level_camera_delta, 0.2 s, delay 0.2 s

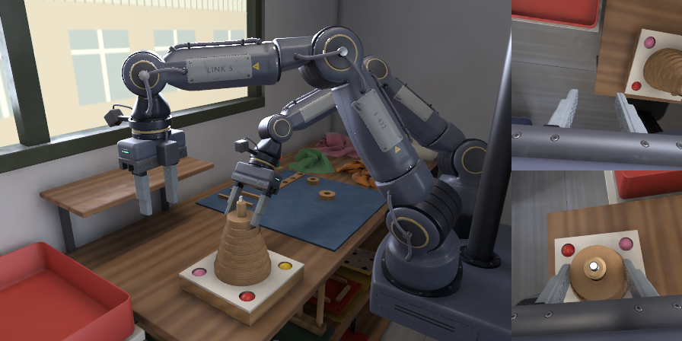R -34 404 818, -36 82 -44, -77 0 63, 69. L -173 282 631, 1 100 0, 56 0 83, 50. Base. Camera 591, 0 34 94, 100 0 0

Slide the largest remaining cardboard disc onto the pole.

R500500500501500500517 L500500500500500500500 B500500500
